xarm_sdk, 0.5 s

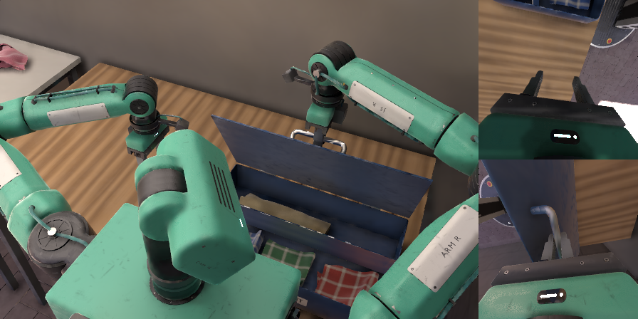R 553 -67 346, 3 0 -100, 100 0 3, 12. L 420 309 235, 0 -1 -100, -100 0 0, 62. Base. Camera -238 -232 1041, 66 30 -69, 42 -91 1
right.set_servo_cartesian([553.3, -67.0, 346.2, 178.3, -0.2, 89.8])
right.set_gripper_position(92)
left.set_servo_cartesian([419.6, 308.7, 234.5, -179.8, -0.4, -90.0])
left.set_gripper_position(476)
base.move(0.0, 0.0, 0.0)

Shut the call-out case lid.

right.set_servo_cartesian([496.6, -67.1, 319.5, 177.3, 0.2, 90.1])
right.set_gripper_position(3)
left.set_servo_cartesian([419.6, 308.7, 234.5, -179.8, -0.3, -90.0])
